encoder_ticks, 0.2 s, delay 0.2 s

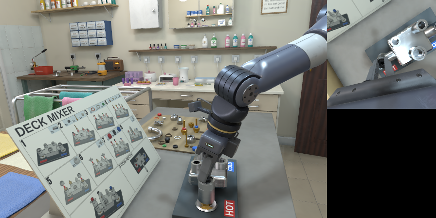R joints -44 60 45 -15 66 62, 567 420 103, 29 -6 -96, -21 -98 0, 19. Torso joints 529. Base. Camera 479 931 416, 33 -90 -28, -94 -33 -4
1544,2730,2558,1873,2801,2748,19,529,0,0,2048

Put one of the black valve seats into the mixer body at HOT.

1545,2733,2553,1873,2804,2746,34,529,0,0,2048
